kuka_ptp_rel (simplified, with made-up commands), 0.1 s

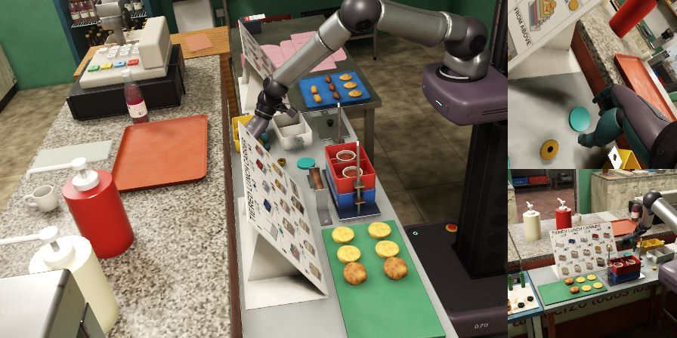R joints -12 66 -32 76 93 41 -106, 695 -6 50, 4 -6 -100, 82 58 0, 49, tips 15 3 125, 15 90 126, 6 43 74, -10 40 66, -21 39 59. Torso joints 755. Base. Camera 688 1254 872, 1 -83 -56, -99 7 -13

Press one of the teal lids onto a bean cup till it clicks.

PTP_REL {A1 0.06, A2 0.10, A3 0.10, A4 -0.03, A5 0.10, A6 -0.07, A7 -0.15}
GRIP(48.5)
